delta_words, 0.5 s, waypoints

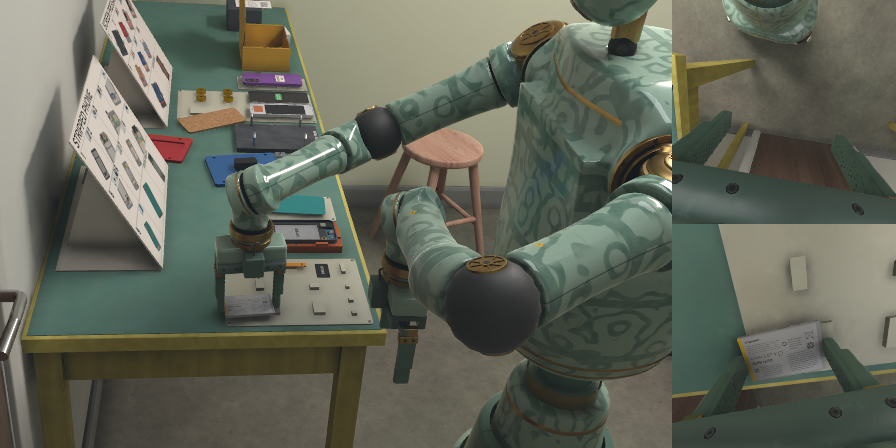R -72 834 1135, 1 100 0, 97 -1 23, 83. L 150 741 926, 0 100 -1, 10 -1 -99, 110. Base. Camera 859, 5 51 86, 100 -9 0

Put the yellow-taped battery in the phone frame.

R right 21 up 30 away 72 tipnear 1 cw 1 close 2 L right 0 B500500500
